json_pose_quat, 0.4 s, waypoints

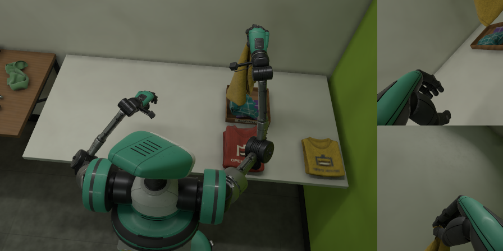R 647 -291 1402, 87 14 -47, 47 5 88, 0, tips 14 37 124, 21 48 125, 3 49 127, -13 47 121, -27 49 109. L 529 108 1016, 25 -9 -96, -90 33 -27, 40, tips 15 -19 124, 21 -74 125, 4 -74 125, -13 -75 122, -28 -77 109. Base. Camera -423 -137 2262, 57 4 -82, 10 -99 2
{"right": {"position": [0.647, -0.291, 1.402], "rotation": [0.330, 0.565, 0.645, 0.394], "gripper": 0.000, "thumb": [0.014, 0.037, 0.124], "index": [0.021, 0.048, 0.125], "middle": [0.003, 0.049, 0.127], "ring": [-0.013, 0.047, 0.121], "little": [-0.027, 0.049, 0.109]}, "left": {"position": [0.529, 0.108, 1.016], "rotation": [0.078, -0.567, 0.812, -0.112], "gripper": 0.040, "thumb": [0.015, -0.019, 0.124], "index": [0.021, -0.074, 0.125], "middle": [0.004, -0.074, 0.125], "ring": [-0.013, -0.075, 0.122], "little": [-0.028, -0.077, 0.109]}, "base": [0.000, 0.000, 0.000]}

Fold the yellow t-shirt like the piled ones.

{"right": {"position": [0.647, -0.292, 1.402], "thumb": [0.021, 0.077, 0.102], "index": [0.018, 0.026, 0.113], "middle": [0.005, 0.035, 0.118], "ring": [-0.013, 0.048, 0.121], "little": [-0.027, 0.050, 0.109]}, "left": {"ring": [-0.013, -0.074, 0.122]}, "base": [-0.023, 0.099, -0.003]}
